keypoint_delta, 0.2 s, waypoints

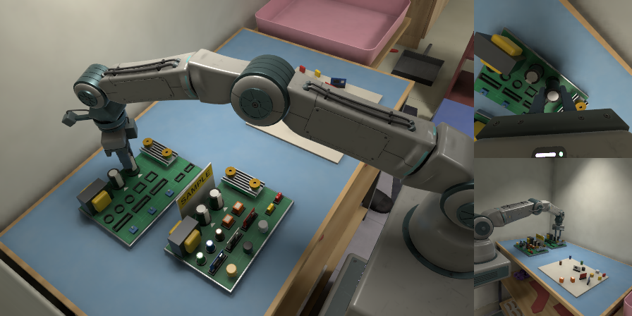R -313 706 619, 0 100 1, -15 -1 99, 28. Base. Camera 774, -5 76 65, 100 6 0

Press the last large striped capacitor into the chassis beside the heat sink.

R500501500496500527504500473 B500500500
